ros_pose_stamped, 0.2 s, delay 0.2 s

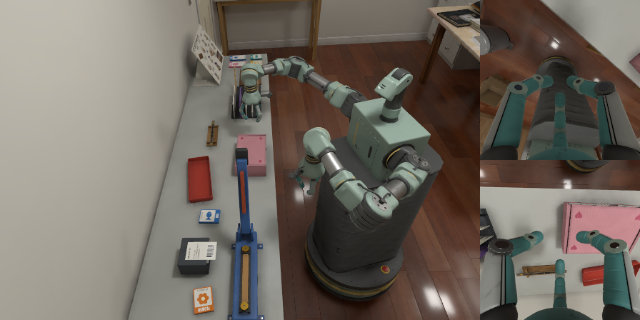R 467 -429 177, -3 8 -100, 70 72 4, 60, tips 0 -38 146, 33 19 146, -32 19 146. L 403 133 229, 4 -2 -100, 76 -65 4, 26, tips 0 21 146, 18 -11 146, -18 -10 147. Base. Camera 780 881 1175, -12 -71 -69, -97 23 -7
right_pose: {position: {x: 0.4673, y: -0.4291, z: 0.1771}, orientation: {x: -0.375, y: -0.926, z: -0.031, w: 0.028}}
right_gripper: {position: 0.0597}
right_thumb: {thumb_x: 0.0000, thumb_y: -0.0384, thumb_z: 0.1459}
right_index: {index_x: 0.0325, index_y: 0.0188, index_z: 0.1458}
right_middle: {middle_x: -0.0325, middle_y: 0.0188, middle_z: 0.1459}
left_pose: {position: {x: 0.4033, y: 0.1332, z: 0.2291}, orientation: {x: 0.907, y: 0.420, z: 0.012, w: 0.019}}
left_gripper: {position: 0.0264}
left_thumb: {thumb_x: 0.0000, thumb_y: 0.0212, thumb_z: 0.1463}
left_index: {index_x: 0.0183, index_y: -0.0108, index_z: 0.1464}
left_middle: {middle_x: -0.0183, middle_y: -0.0105, middle_z: 0.1466}
base: {forward: 0.0000, left: 0.0000, turn_left: 0.000}

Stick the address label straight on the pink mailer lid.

right_pose: {position: {x: 0.4554, y: -0.4827, z: 0.1700}, orientation: {x: -0.398, y: -0.916, z: -0.046, w: 0.022}}
right_gripper: {position: 0.0495}
right_thumb: {thumb_x: 0.0000, thumb_y: -0.0329, thumb_z: 0.1471}
right_index: {index_x: 0.0282, index_y: 0.0162, index_z: 0.1470}
right_middle: {middle_x: -0.0283, middle_y: 0.0162, middle_z: 0.1470}
left_pose: {position: {x: 0.4564, y: 0.1638, z: 0.2991}, orientation: {x: 0.954, y: 0.281, z: 0.064, w: 0.078}}
left_gripper: {position: 0.0292}
left_thumb: {thumb_x: 0.0000, thumb_y: 0.0218, thumb_z: 0.1463}
left_index: {index_x: 0.0190, index_y: -0.0111, index_z: 0.1464}
left_middle: {middle_x: -0.0193, middle_y: -0.0115, middle_z: 0.1466}
base: {forward: 0.0000, left: 0.0003, turn_left: 0.000}
